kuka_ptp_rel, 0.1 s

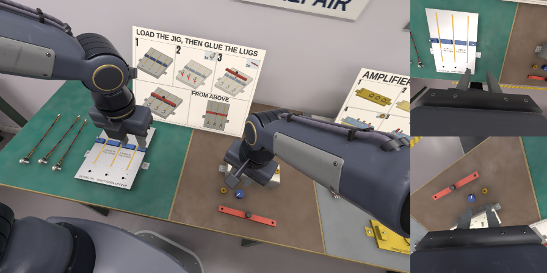R joints 1 28 15 113 -36 51 50, 411 -159 94, 0 -1 -100, 21 98 -1, 33. L joints -43 16 -22 118 -16 55 43, 351 123 163, 0 0 -100, 22 -98 0, 37. Torso joints 537. Base. Camera 178 -111 575, 54 16 -83, 40 -91 8

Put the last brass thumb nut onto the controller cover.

R: PTP_REL {A1 1.99, A2 1.01, A3 3.16, A4 0.84, A5 -1.94, A6 -0.06, A7 -7.28}
